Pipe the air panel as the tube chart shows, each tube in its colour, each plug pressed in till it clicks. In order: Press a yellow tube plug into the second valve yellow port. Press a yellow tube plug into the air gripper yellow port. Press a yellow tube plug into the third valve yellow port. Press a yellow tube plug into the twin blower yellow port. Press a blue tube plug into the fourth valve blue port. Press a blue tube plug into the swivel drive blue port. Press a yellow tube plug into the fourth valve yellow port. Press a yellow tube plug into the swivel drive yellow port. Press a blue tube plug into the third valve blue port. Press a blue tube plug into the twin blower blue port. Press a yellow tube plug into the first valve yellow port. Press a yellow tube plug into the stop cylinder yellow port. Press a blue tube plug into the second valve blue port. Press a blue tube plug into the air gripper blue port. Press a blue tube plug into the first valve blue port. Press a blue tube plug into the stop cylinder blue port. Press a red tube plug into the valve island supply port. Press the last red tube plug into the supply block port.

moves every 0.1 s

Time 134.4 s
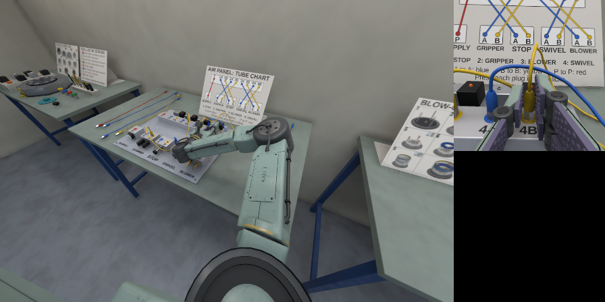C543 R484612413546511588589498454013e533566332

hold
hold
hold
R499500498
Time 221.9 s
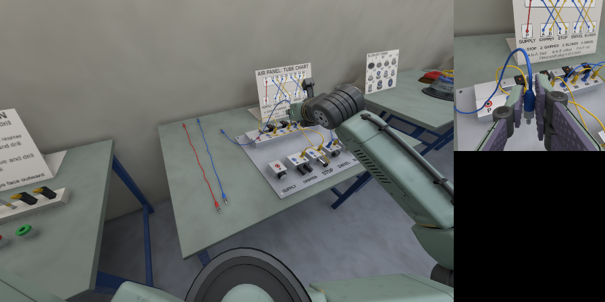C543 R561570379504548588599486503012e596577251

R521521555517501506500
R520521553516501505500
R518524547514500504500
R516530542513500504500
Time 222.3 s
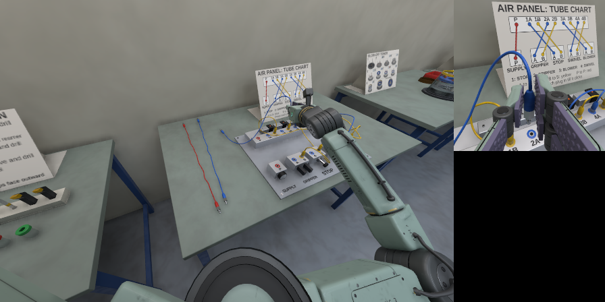C543 R570579402501528596600494500012e593596262

R511536531510500504500e489533512
R506541521507500502500e492524504
R503542511
R500539505e494519497
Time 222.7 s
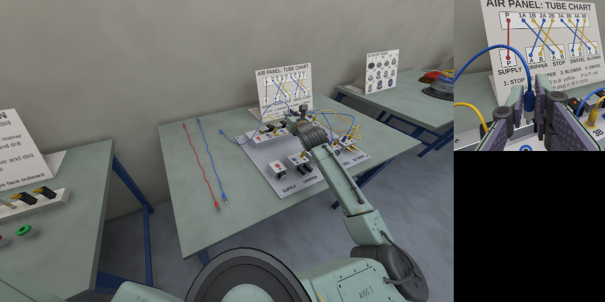C543 R574595412501517599600497500012e589607265

R500530502e497509496
R500522501e499504497
R499514501e499504499
R499508501e498504500
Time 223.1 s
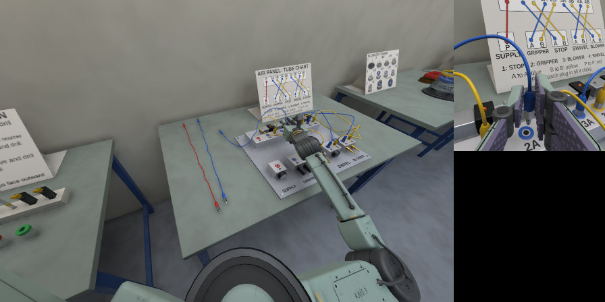C543 R574604412501517599600497500012e588611264

R499504501e499502500
R500501500
hold
hold
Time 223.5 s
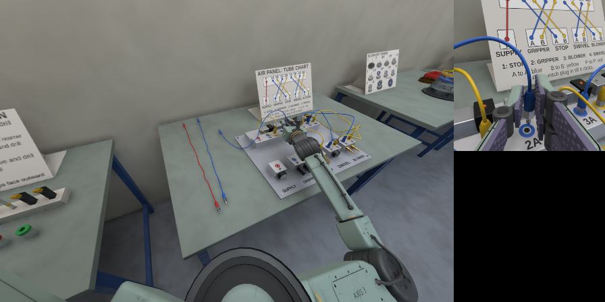C543 R574606412501517598600497500012e587611264

hold
R499502500
R499504500
R499506500
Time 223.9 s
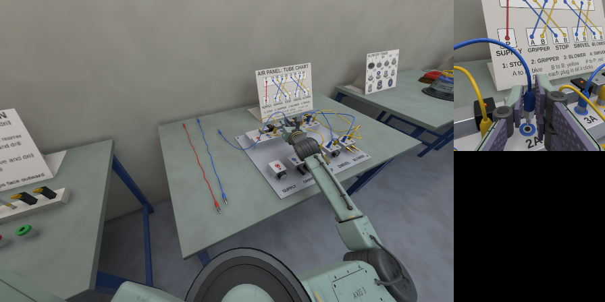C543 R574606412501517598600497500012e587612264

R499506500
R500506500
R500506500
R500506500
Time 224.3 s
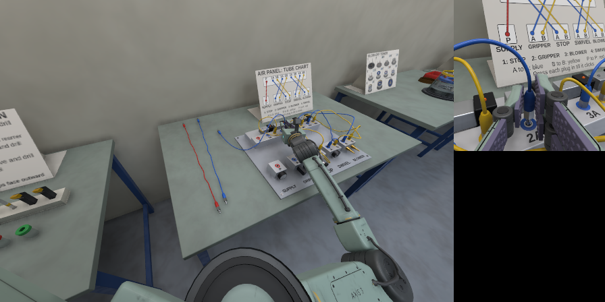C543 R574609412501517598600497500012e586614264

R500506500
R500507500500500501500
R500508500
R500508500
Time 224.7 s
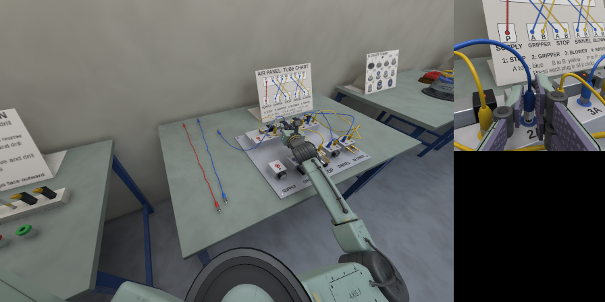C543 R574610413500516599600498500012e586616264

R500510500
R500512501
R500514501
R500515501
